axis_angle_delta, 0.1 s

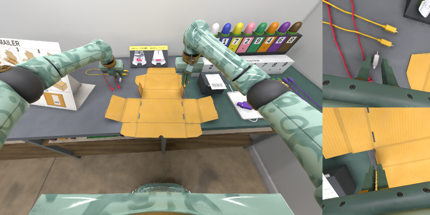R 599 -117 96, -1 1 -100, -2 100 1, 6. L 722 256 36, 35 1 -94, 4 -100 1, 24. Base. Head 0 54. Camera 179 0 470, 58 0 -81, 0 -100 0

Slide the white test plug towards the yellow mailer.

right position: 0.0 0.0 0.0; gripper: 0.8
left position: 0.0 0.0 -1.2; rotation: 0.00 0.95 -0.30 1.7
base: 0.0 0.0 0.0
